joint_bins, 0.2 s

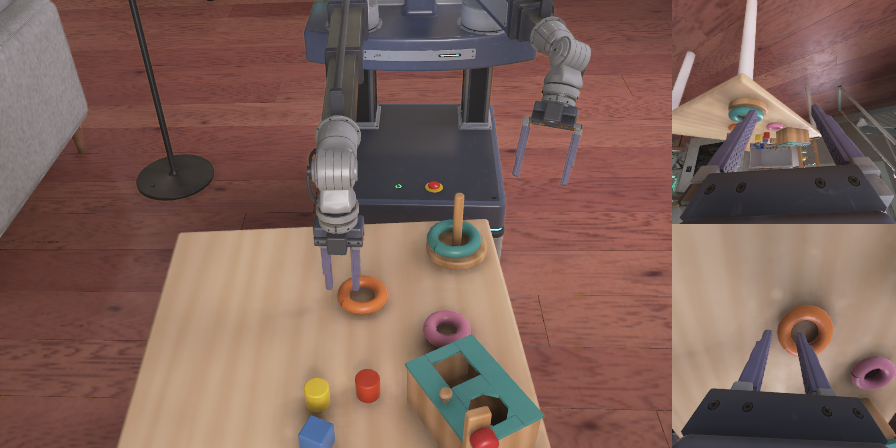R joints -3 205 238 0 -90 3, 894 -119 40, 1 0 -100, 0 100 0, 36. L joints 16 11 42 27 -57 -43, 637 244 101, 63 -22 -74, 32 95 0, 80. Torso joints 289. Camera 1775 17 877, -78 -12 -62, -11 99 -6

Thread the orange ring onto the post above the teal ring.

128 128 128 128 128 128 113 128 128 128 128 128 128 255 126
